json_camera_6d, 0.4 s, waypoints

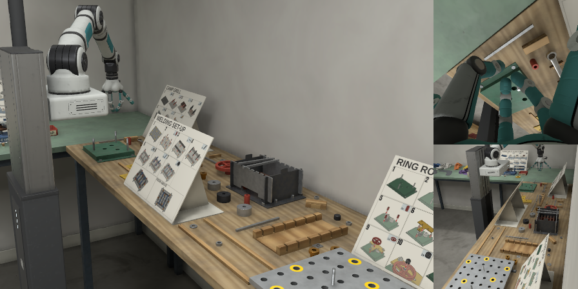R -518 -181 2436, 0 96 27, 52 23 -82, 16, tips 0 -16 147, 113 -37 129, 9 13 146, -9 12 146, -112 -36 130. Base. Camera 654, 1 -96 -27
{"arm": {"position": [-0.518, -0.181, 2.436], "rotation": [0.856, -0.139, 0.497, 0.516, 0.230, -0.825], "gripper": 0.016, "thumb": [0.000, -0.016, 0.147], "index": [0.113, -0.037, 0.129], "middle": [0.009, 0.013, 0.146], "ring": [-0.009, 0.012, 0.146], "little": [-0.112, -0.036, 0.130]}, "base": [0.000, 0.000, 0.000]}

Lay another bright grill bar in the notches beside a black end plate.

{"arm": {"position": [-0.522, -0.183, 2.441], "rotation": [0.856, -0.140, 0.497, 0.516, 0.235, -0.824], "gripper": 0.016, "thumb": [0.000, -0.016, 0.147], "index": [0.113, -0.036, 0.129], "middle": [0.009, 0.013, 0.146], "ring": [-0.009, 0.013, 0.146], "little": [-0.114, -0.037, 0.128]}, "base": [0.000, 0.000, 0.000]}
